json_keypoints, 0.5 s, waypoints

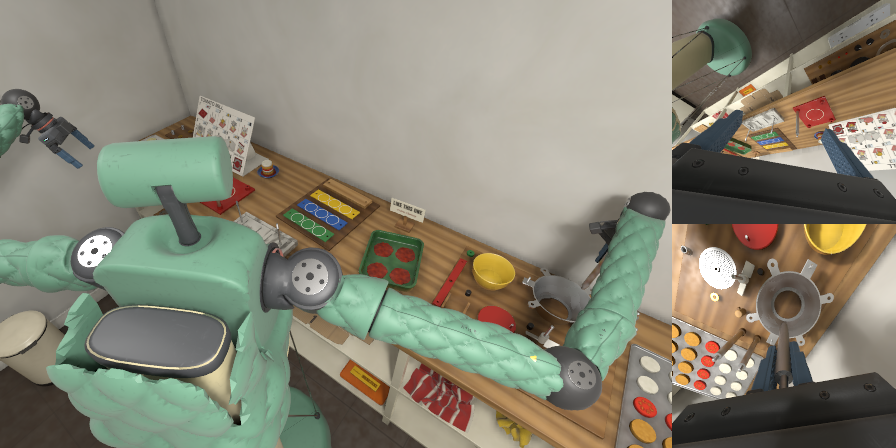R 362 -1038 286, 0 -1 -100, 98 22 0, 17. L 519 637 425, 12 -41 -91, 96 29 0, 110. Base. Camera -393 -363 1098, 71 10 -70, 13 -99 -1
{"right": {"points": [362.1, -1037.3, 406.2, 343.8, -1042.3, 286.3, 380.1, -1034.0, 286.2]}, "left": {"points": [505.0, 686.2, 533.4, 581.6, 655.9, 424.6, 457.0, 618.8, 424.9]}, "base": [0.0, 0.0, 0.000]}

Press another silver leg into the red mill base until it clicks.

{"right": {"points": [438.5, -850.8, 404.3, 428.7, -853.7, 284.3, 447.7, -847.5, 284.3]}, "left": {"points": [505.2, 686.9, 533.2, 581.8, 656.4, 424.5, 457.2, 619.4, 424.8]}}
